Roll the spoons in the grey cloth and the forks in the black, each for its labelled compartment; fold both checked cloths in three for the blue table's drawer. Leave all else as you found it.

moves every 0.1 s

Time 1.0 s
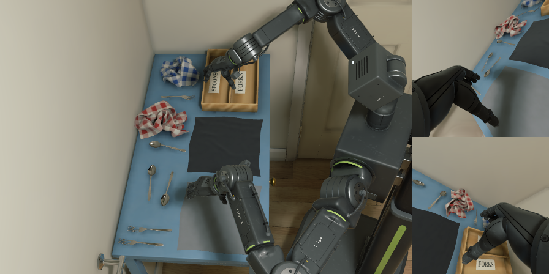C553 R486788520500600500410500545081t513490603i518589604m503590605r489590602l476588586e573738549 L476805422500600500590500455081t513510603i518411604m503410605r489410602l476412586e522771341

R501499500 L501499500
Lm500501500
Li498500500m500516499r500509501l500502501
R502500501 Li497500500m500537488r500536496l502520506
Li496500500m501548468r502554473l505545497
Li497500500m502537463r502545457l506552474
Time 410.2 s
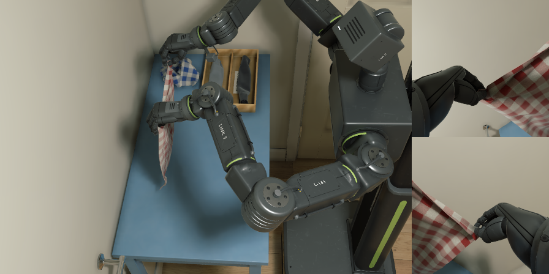C553 R453744502460592503409460508000t514540602i519550605m503547603r490544602l477546591e538715559 L448744443460592504591540492000t514461602i517453605m503456604r490459603l477457592e514724369

R534490496500500491500e513488503 L534490497499500492500e518470495
R536494496499500491500e517483502 L536494496499500491500e519472495
R539496496499500491500e519481502 L539496496499500490500i500511495e521471496
R542496496499500490500e523478501 L541496496499500489500e524470496
R544496496500500489500e525476499 L543496496499500489500e526469497
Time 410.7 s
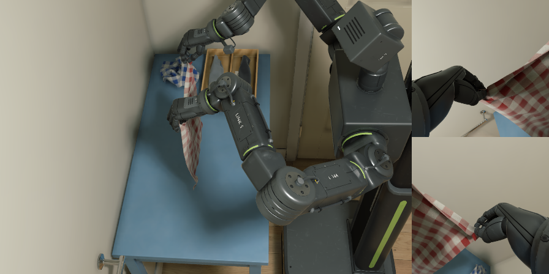C553 R468741500471596502405471508000t514540602i519550605m503547603r490544602l477546591e545708561 L463742442472596503595529491000t515460602i518453605m503456604r490459603l477457592e523711366

R545497496499500488500e526477498 L544496496499500489500e527470497
R545497496499500488500e523483500 L545496496499500488500e529471498
R545497496499500488500e521487501 L545497496499500488500e530472499
R544497496499500489500e522487500 L545497496498500488500e530475499
R543498496499500489500m501497500e521488500 L543497496498500489500e525481498
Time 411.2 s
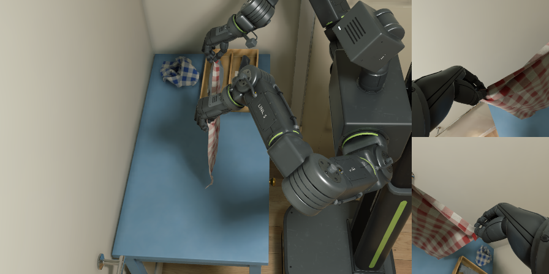C553 R487741498487599501401487508000t514540602i519550605m503547603r490544602l477546591e556701561 L482741440487599502599513491000t515460602i518453605m503456604r490459603l477457592e535699365

R541498497500500489500 L541497496499500490500e522485498
R538498497500500490500 L537498496499500490500e521487498
R534498497500500491500i498488496m500497499r500499500l500499500 L533499497499500491500e517490498
R529499497499500492500t501512494 L529499498499500492500e512494498
R525499498499500493500 L525499498499500494500e507497498
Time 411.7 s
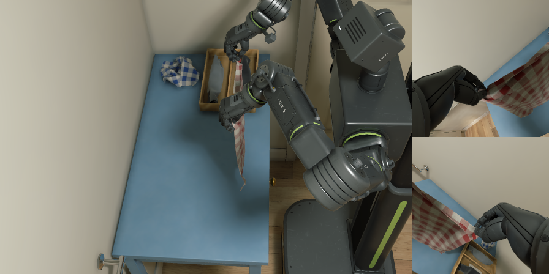C553 R503740497500600500400500508000t514540602i518550606m503546604r490544602l476545591e562699562 L497740439500600500600500491000t515460602i518453605m503456604r490459603l477457592e544694364

R518499498499500495500t501513494 L518499498499500495500e505499498
R513499499500500496500 L513499498
L507499499t499493497i499509497m501502499
Ri500487495r500499500 L504499500500500499500t499498499i499506498m501500500
Rm500497499
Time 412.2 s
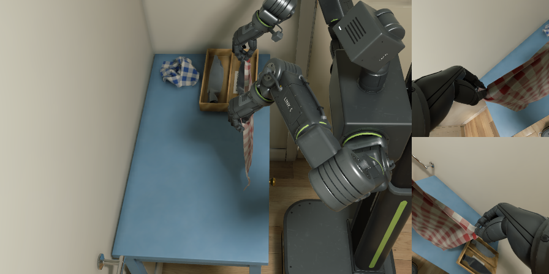C553 R508740497505600500400505508000t514540602i518550606m503546604r490543602l476545591e564699563 L503740438505600500600495492000t515460602i518452605m504456604r490459603l477457592e546694363

Ri499487495
Rl500499500 Lt499497499
hold
hold
hold
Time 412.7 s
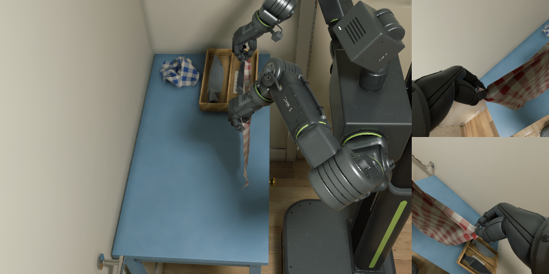C553 R508740497506600500401506508000t514540602i518550606m503546604r490543602l476544591e564699563 L503740438505600500600495492000t515461602i518452605m504456604r490459603l477457592e546694363

hold
hold
hold
hold
hold
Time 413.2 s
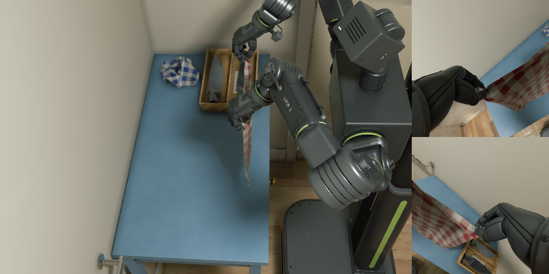C553 R508740497506600500401506508000t514540602i518550606m503546604r490543602l476544591e564699563 L503740438505600500600495492000t515461602i518452605m504456604r490459603l477457592e546694363

hold
hold
hold
hold
hold
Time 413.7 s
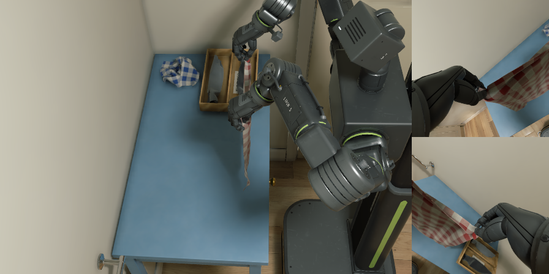C553 R508740497506600500401506508000t514540602i518550606m503546604r490543602l476544591e564699563 L503740438505600500600495492000t515461602i518452605m504456604r490459603l477457592e546694363

hold
hold
hold
hold
hold
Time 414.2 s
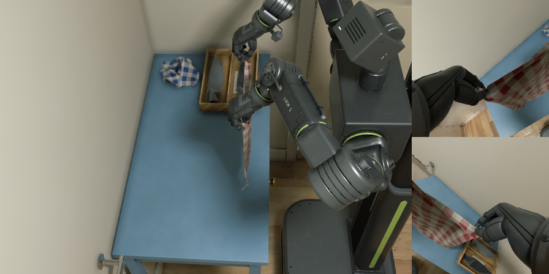C553 R508740497506600500401506508000t514540602i518550606m503546604r490543602l476544591e564699563 L503740438505600500600495492000t515461602i518452605m504456604r490459603l477457592e546694363

hold
hold
hold
R501500499 L501501499
R499505500 L499505500
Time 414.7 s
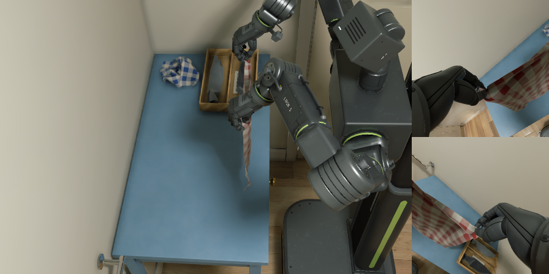C553 R508740497506600500401506508000t514540602i518550606m503546604r490543602l476544591e564699563 L503740438505600500600495492000t515461602i518452605m504456604r490459603l477457592e545694363

R497511500 L496511500
R493518501 L492518500
R488523501 L488523501
R482524502500500501500 L483524501500500501500
R477522502500500503500 L477522502500500502500t499496499
